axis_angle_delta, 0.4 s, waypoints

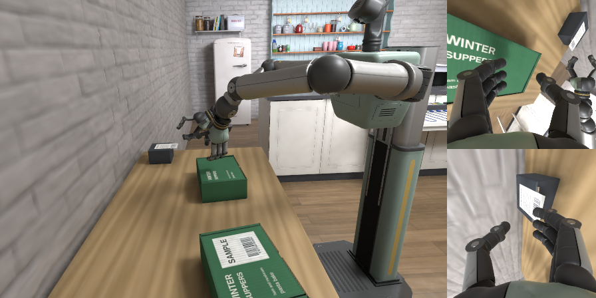R 793 -352 146, 88 9 -47, -46 -5 -88, 39, tips 0 -29 145, 23 28 147, 0 28 147, -23 28 147. L 679 3 168, 22 -54 -81, 32 -75 58, 52, tips 0 35 145, 23 -34 147, 0 -34 147, -23 -34 146. Base. Camera 752 1047 541, -11 -94 -34, -99 13 -3

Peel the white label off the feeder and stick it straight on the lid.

right position: 0.6 0.4 -4.9; rotation: 0.11 -0.99 0.00 11.7; gripper: 2.9; thumb: 0.0 0.5 0.0; index: 0.0 -0.5 0.0; middle: 0.0 -0.5 0.0; ring: 0.0 -0.4 0.0
left position: 0.0 0.0 0.0; gripper: 5.2; thumb: 0.0 0.0 0.0; index: 0.0 0.0 -0.1; middle: 0.0 0.0 -0.1; ring: 0.0 0.0 -0.1
base: 0.0 0.0 0.0
